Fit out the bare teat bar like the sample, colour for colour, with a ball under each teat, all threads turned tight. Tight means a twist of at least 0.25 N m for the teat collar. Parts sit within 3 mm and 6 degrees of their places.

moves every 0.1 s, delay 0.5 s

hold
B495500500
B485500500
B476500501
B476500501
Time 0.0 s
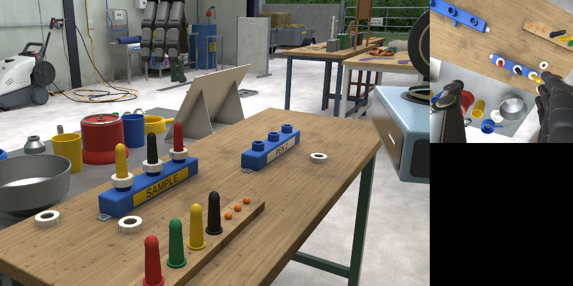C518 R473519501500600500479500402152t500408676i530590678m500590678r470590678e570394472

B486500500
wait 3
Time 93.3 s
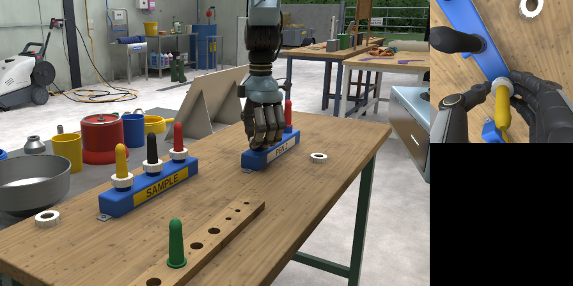C518 R527582526500600500546500411042t500468675i530523677m500533679r470523676e535417463

R500500499500454500500t500493500i500511501m500505500r500510501
R500500500500447500500t500493499i500510501m500503499r500510501
R500499501500445500500t500496500i500507501m500500499r500507501
R500500500500443500500t500499500i500504501
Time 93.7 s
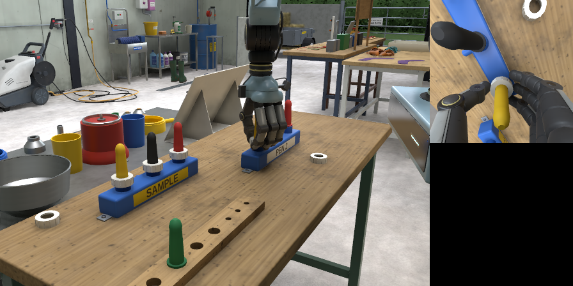C518 R527582526500600500556500417045t500466676i530525677m500534679r470525676e536416464

R500499500499442500500t500501500m500499500
R500500500499441500500e523493524
R500500500499440500500
R500500500500439501500
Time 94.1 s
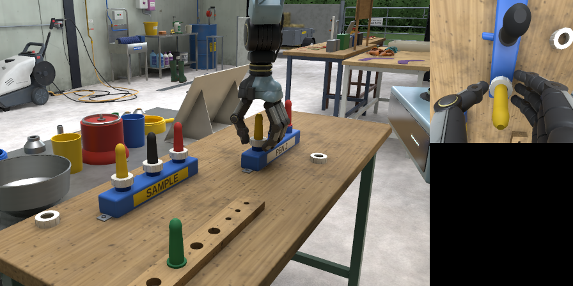C518 R527582525500600500596500473055t500460675i530535678m500538678r470535677e543412471

R500500500500438501500
R500500500500438500500
R500499500499438500500
R500499500499439500500
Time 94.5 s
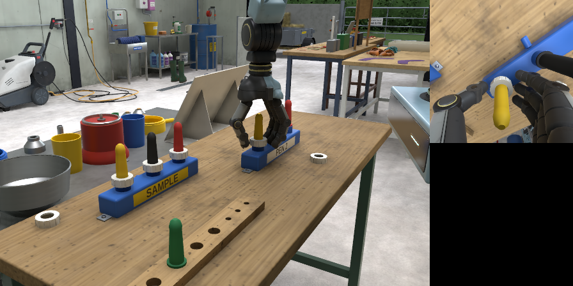C518 R527582525500600500584500554054t500460675i530537678m500538678r470536678e551410480

R500500500499439500500
R500500500500438500500
R500500500500438501500
R501500500499439501500
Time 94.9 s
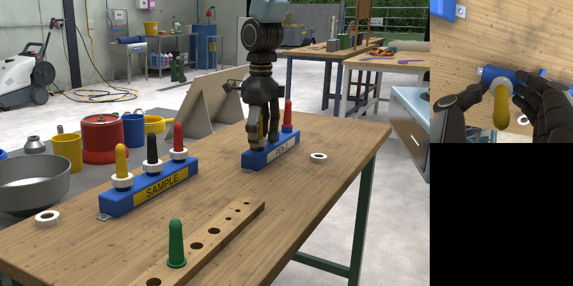C518 R527582525500600500512500599054t500460675i530537678m500537678r470536678e559408488

R501500500499439500500
R499500500500438500500e521504523
R499500500500438500500
R501500500500439500500
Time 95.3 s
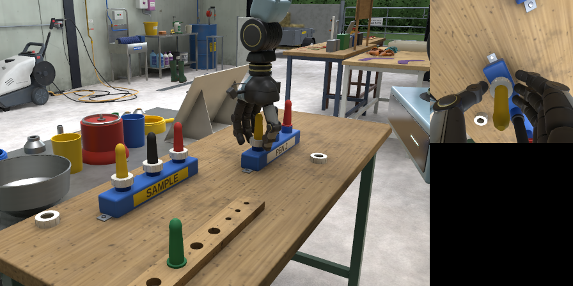C518 R527582525500600501431500572054t500460675i530537678m500537678r470536678e566408496

R501501500500440500500
R500500500500442501500
R500500500499443500500
R500500500500444500500
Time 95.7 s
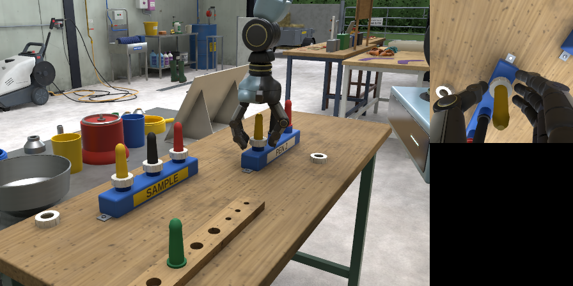C518 R527582525500600500400500493054t500460675i530537678m500537678r470536678e575410505

R500500500500445500500
R500500500500446501500
R500500500500447500500e524513523
R500500500500448500500
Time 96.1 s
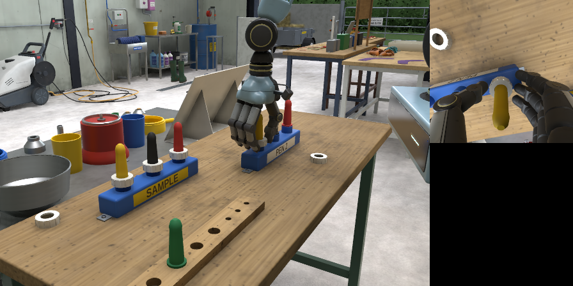C518 R527582526500600500439500421054t500460675i530537678m500537678r470536678e583412514

R500500500500449500500
R500500500500450501500
R500500500500451501500
R500500500500457500500
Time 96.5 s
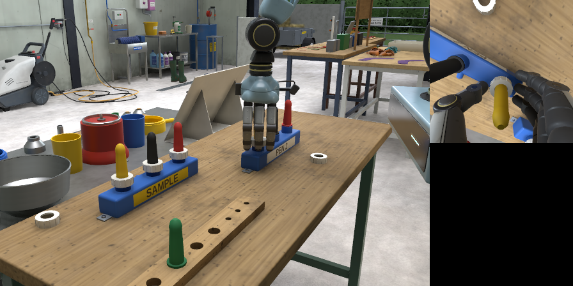C518 R527582526500600500512500401054t500460675i530537678m500537678r470536678e591416522

R500500500500465500500
R500501500500479500500
hold
R500500500500499500500
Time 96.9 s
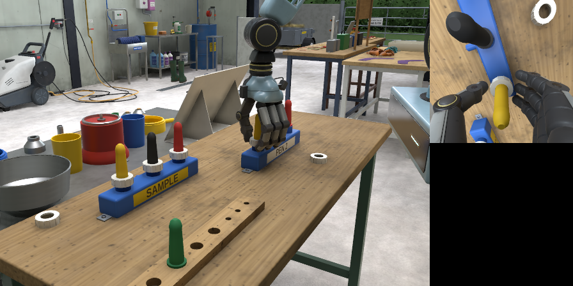C518 R527582526500600500574500433054t500460675i530537678m500537678r470536678e599422530

hold
hold
R501500500500501500500i500498500m500499500r500499500
Rt500504500i500495500m500495500r500496500
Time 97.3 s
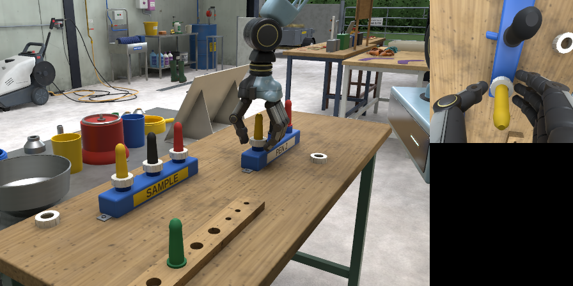C518 R527582526500600500592500461054t500460675i530537678m500537678r470536678e602425534

R500500500500501500500t500508500i500491500m500492500r500492500
R499500500t500511500i500489500m500490500r500490500
R498499500500501500500t500511500i500489500m500489500r500489500
R498499501500502500500t500504501i500495500m500501500r500495501
R499500501500509500500t500498500i500495500r500496500
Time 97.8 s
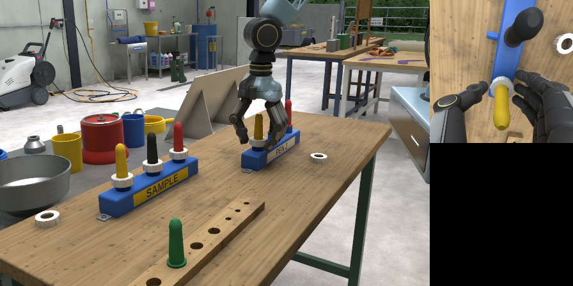C518 R527582526500600500592500461053t500460675i530536678m500537678r470536678e602425533

R499501501500519500500t500504499i500498500m500494499r500499500e495496496
R500500500500533500500t500512496i500495498m500489497r500496498
R500500500500544500500t500520494i500492497m500485497r500492497
R501500500500550500500t500521493i500491497m500484496r500492497
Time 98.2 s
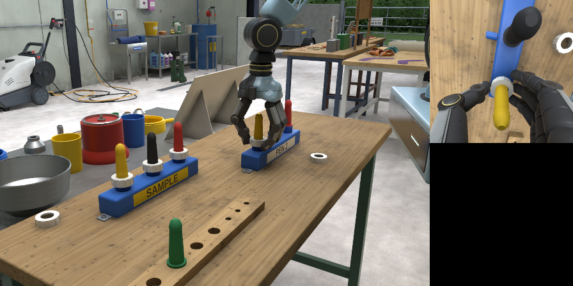C518 R527582526500600500591500460041t500468676i530524678m500533679r470525678e602425533

R501500500500551500500m500483496r500494498
R501500499500551500500i500496499m500481495r500496499e482488482
R501500499500552500500
R501500499500553500500m500480495
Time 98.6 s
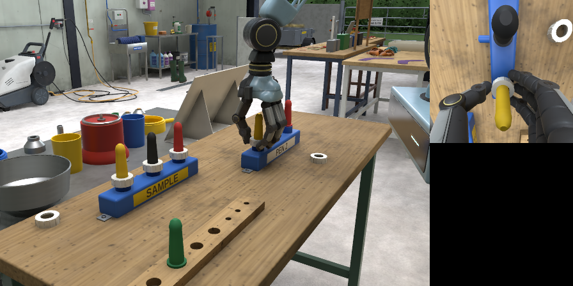C518 R527582526500600500573500432041t500470676i530520677m500534679r470522677e598422529

R501500498500554500500
R501500498500555499500
R501500498500557499500
R500500498500558499500
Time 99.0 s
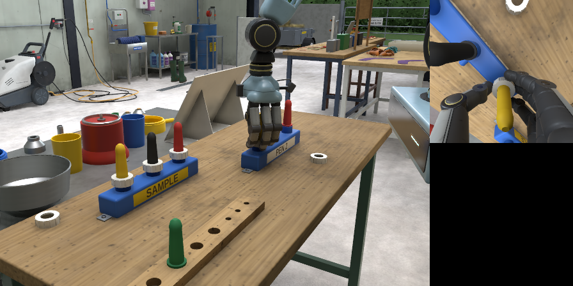C518 R527583527500600500510500400040t500472675i530513675m500535679r470517675e591416522

R500500498500558500500
R499500498500558500500
R499500498500558499500
R499500498500559499500
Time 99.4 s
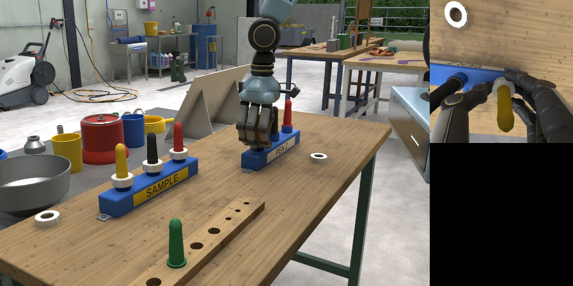C518 R528583526500600500437500422040t500472675i530513675m500535679r470516676e582412513

R498500498500559499500e481497481
R498500499500558499500
R498500499500558499500
R498500499500558500500
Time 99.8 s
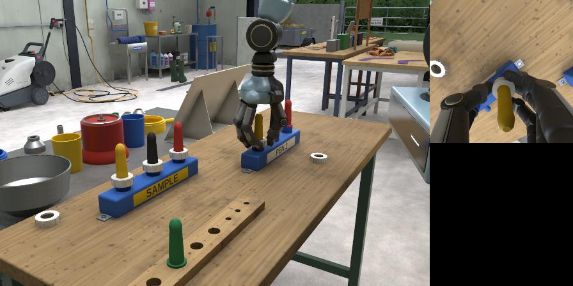C518 R528583526500600500400500493040t500472675i530513675m500535679r470516676e574410504

R498500500500559500500
R498500500500558499500
R498500500500558499500
R498500501500558499500
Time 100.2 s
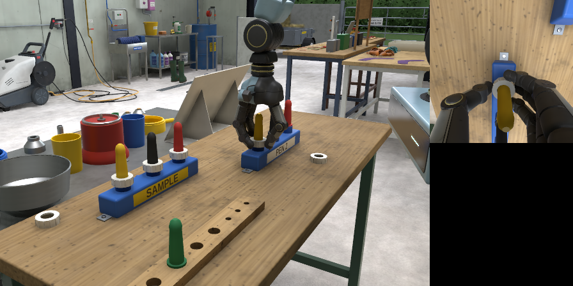C518 R528583525500600499427500569040t500472675i530513675m500535679r470516676e567409497

R499500501500559500500e482502484
R499500501500558500500
R500500501500558500500
R500500501500558500500
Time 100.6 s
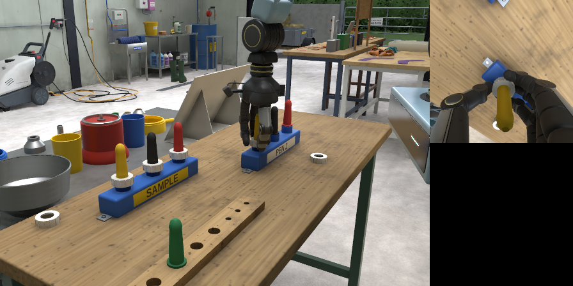C518 R527583524500600500502500600040t500472675i530513675m500535679r470516676e559409488

R500499501500558500500
R500499501500557500500e481506480
R501499501500554500500
R501499500500551500500
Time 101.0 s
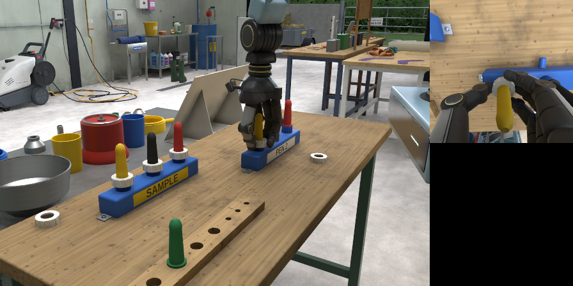C518 R526583525500600500575500566040t500472675i530513675m500535679r470516676e551410481

R501500500500546500500t500518494m500478495r500496499
R501500500500542500500
R502500499500537499500
R502500499500532499500i500504502m500476494r500496499e490506489
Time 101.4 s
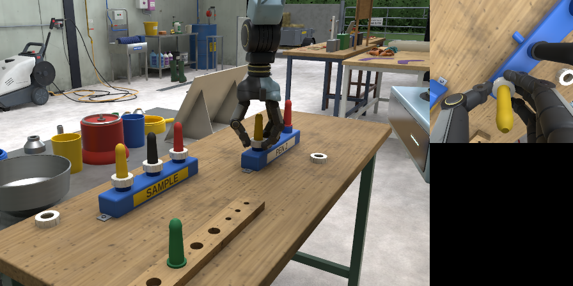C518 R526583526500600500600500491039t500473675i530511675m500535679r470516676e544412473

R501500498500525500500
R501500498500520500500i500508503r500494498
R501500498500512500500
Rt500517494i500504501r500496498
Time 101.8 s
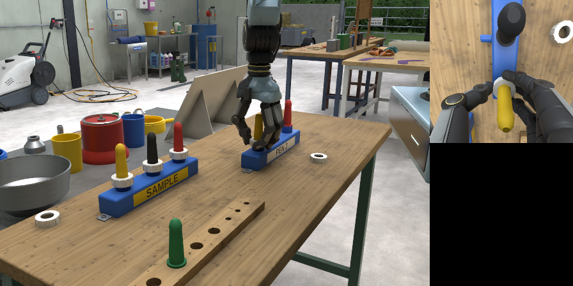C518 R526583527500600500576500435039t500474675i530508674m500536679r470516676e537416466

hold
hold
R501500498500509500500
R501500498500516500500
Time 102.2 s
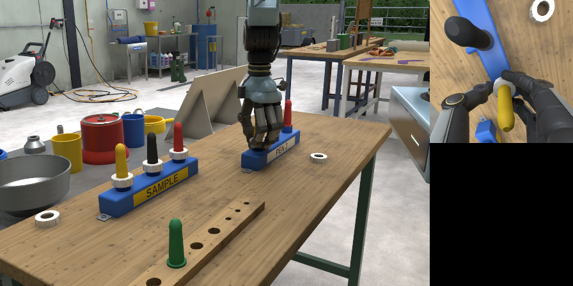C518 R526582527500600500552500414039t500474675i530509674m500536679r470516676e535417464

R501500498500518500500t500516494i500505502r500496499
R501500498500516500500
R501500498500511500500
hold
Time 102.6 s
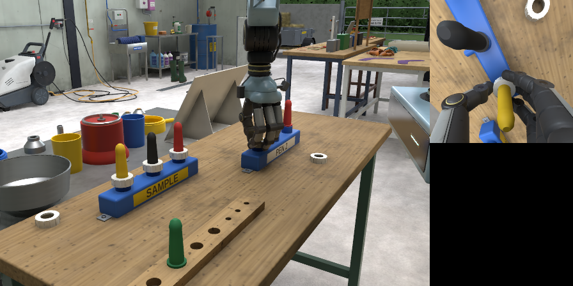C518 R526582527500600500550500413039t500474675i530509674m500536679r470515675e535417464

hold
Rt500514496i500502501m500482496r500496499
Rt500505499i500501500m500494499r500499500
Rt500499500m500501500r500501500
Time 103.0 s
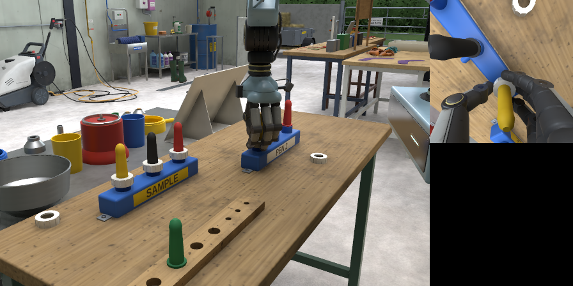C518 R526582527500600500530500405040t500473675i530509674m500536680r470517676e533418461

R500500498r500501500
Rt500499500r500501500
Ri500503501m500501500r500502500
Rt500497500i500506501m500503500r500504500
Rt500493500i500513502m500506499r500512501
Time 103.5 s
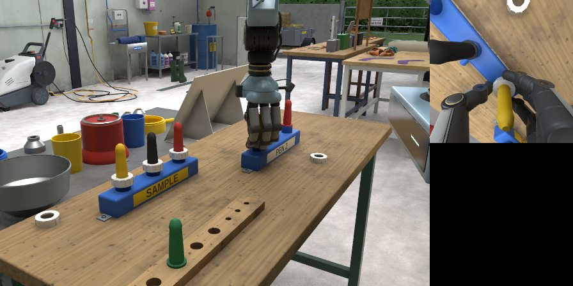C518 R526582527500600501528501404042t500472676i530509674m500537680r470517676e533418461

Rt500489500i500521503m500507499r500520501
Rt500488500i500532503m500508499r500520501
R501500499t500490500i500528502m500506499r500514501
R501498500499499500500t500495500i500514501m500503500
R500493500499496500500i500503501m500500499
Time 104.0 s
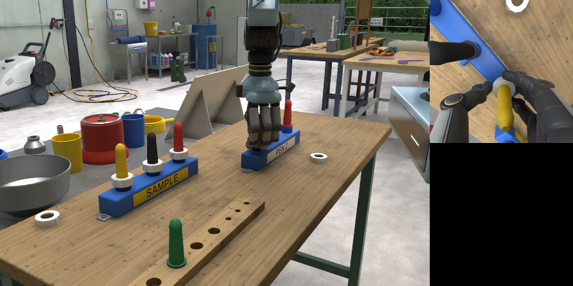C518 R526582527500600501527501404047t500469676i530511674m500540680r470519676e533418461

R500488500500493500500t500499500i500498500m500498500
R500479500500488500500i500498500m500497500
R500471500500485500500m500497500
R500461501500489500500m500497500
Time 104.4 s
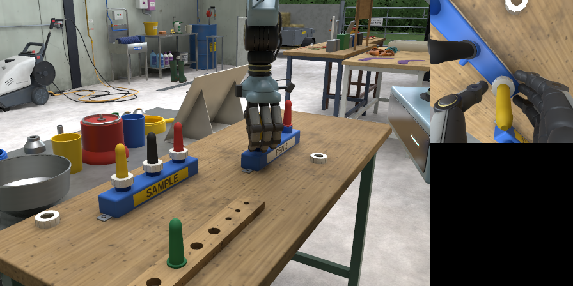C518 R526582526500600500527500404067t500458676i530542678m500548678r470540678e533418461

R500455500500494500500m500497500
R498454498500490500500m500497500
R495458496500481499500
R485468490500473499500
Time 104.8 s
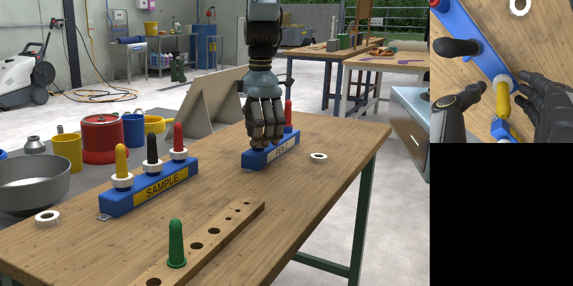C518 R526576526500600500539500408066t500457676i530542678m500546678r470541678e539413458

R473479482500469499500
R461490473500465500500
R454497468500461500500
R452500466500459500500
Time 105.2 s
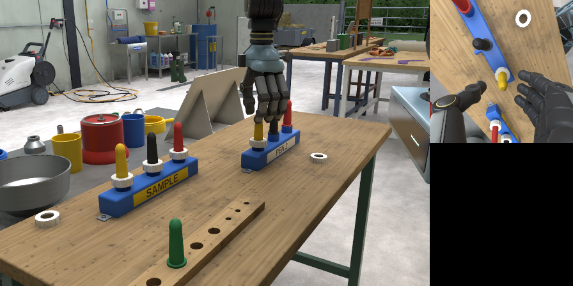C518 R526558526499600500553501415063t500457676i530542678m500543678r470541678e551404450

R451502465499458500500
R451503465499458500500
R451503466499459500500
R452503465499459501500
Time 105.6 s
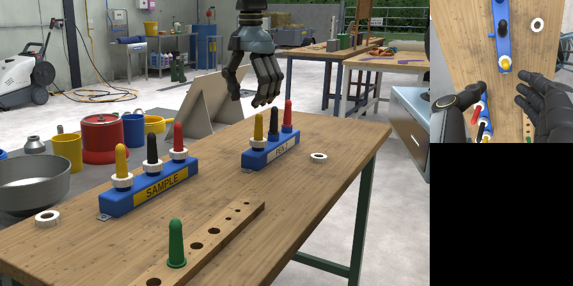C518 R515550517500600500585500447062t500457676i530542678m500542678r470541678e556401446

R452503465499459501500
R452502466499458501500
R451502466500458501500
R452503465500459501500
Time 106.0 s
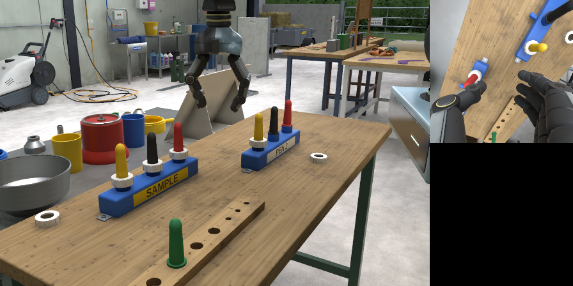C518 R495551503501600500600499504062t500457676i530542678m500542678r470541678e552403443

R452503465499459501500
R452503466499458500500
R451502467499458501500
R452503465499459501500
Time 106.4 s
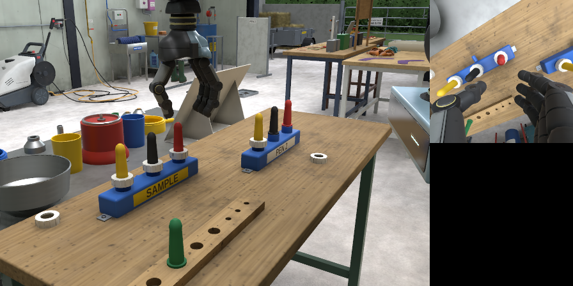C518 R476552488501600500580499560062t500457676i530542678m500542678r470541678e546406442

R452502465499459501500
R452503466500459501500
R451503466499459501500
R452504465499464501500
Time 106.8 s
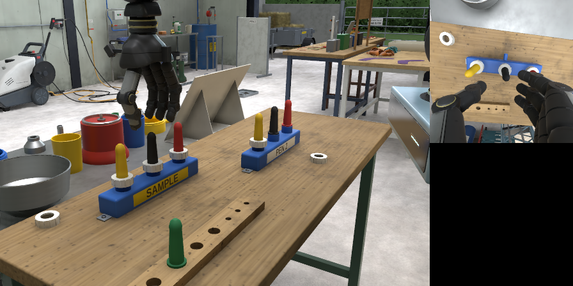C518 R456553473501600501533499595062t500457676i530542678m500542678r470541678e538412442

R453505467499471500500
R457509470500480500500
R463515473500488501500
R475526482
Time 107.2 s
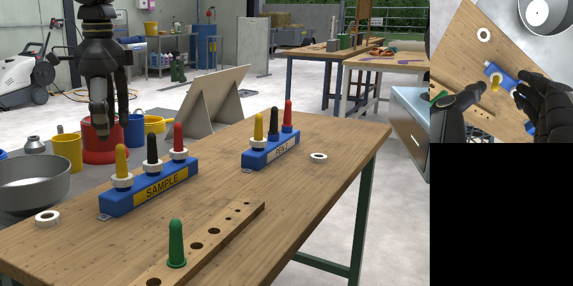C518 R437554458500600500475500597062t500456676i530542678m500542678r470541678e528421442

R487535490
R495542497
R499542500
R501537501
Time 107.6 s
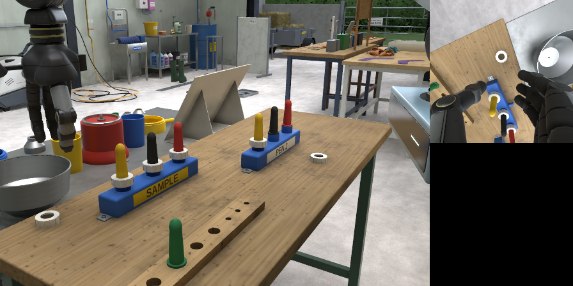C518 R419557445501600500440500580062t500457676i530542678m500542678r470541678e517433440

R501530501
R501521500
R501514500
hold
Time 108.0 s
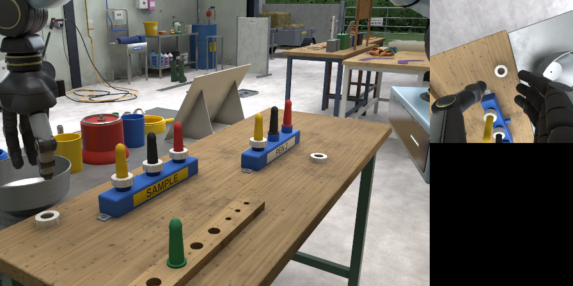C518 R413571441501600500439500579062t500456676i530542678m500542678r470541678e510443439

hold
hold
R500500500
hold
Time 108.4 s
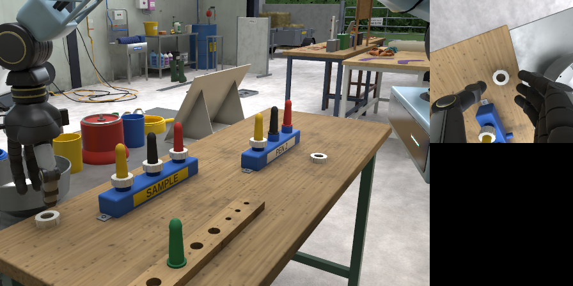C518 R413583441500600500439500579062t500456676i530542678m500542678r470541678e507447439

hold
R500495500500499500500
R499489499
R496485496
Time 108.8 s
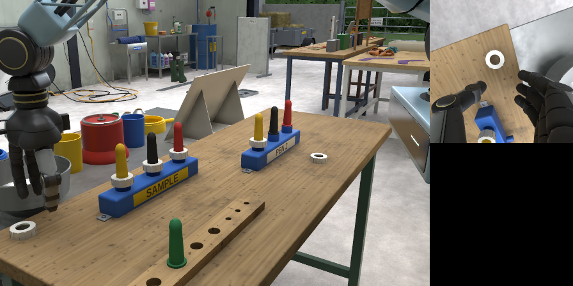C518 R413584441500600500439500579062t500456676i530542678m500542678r470541678e507448439

R493487490
R489498484
R486510479
R486522479
R488529482
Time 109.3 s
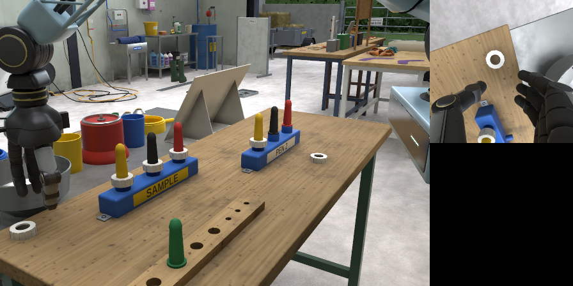C518 R413581440500600500438500579062t500456676i530542678m500542678r470541678e508446439

R493530489
R496526495
R499519498
R500513500
